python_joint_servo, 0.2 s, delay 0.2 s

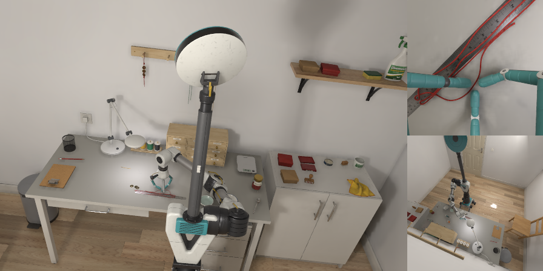R joints 80 -8 -69 51 -120 95 -139, 610 193 -22, 0 0 -100, 97 23 0, 14, tips 0 -14 166, 12 7 167, -12 7 167. Torso joints 221. Base. Camera -927 41 1503, 83 -4 -56, 3 -99 10
arm.servo_j([1.403, -0.145, -1.198, 0.887, -2.100, 1.664, -2.430])
arm.gripper.move(0.014)
arm.move_thumb(0.000, -0.014, 0.166)
arm.move_index(0.012, 0.007, 0.167)
arm.move_middle(-0.012, 0.007, 0.167)
torso.move(0.221)
base.move(0.000, 0.000, 0.000)

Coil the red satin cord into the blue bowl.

arm.servo_j([1.399, -0.146, -1.202, 0.883, -2.104, 1.659, -2.431])
arm.gripper.move(0.003)
arm.move_thumb(0.000, -0.007, 0.168)
arm.move_index(0.005, 0.003, 0.168)
arm.move_middle(-0.005, 0.003, 0.168)
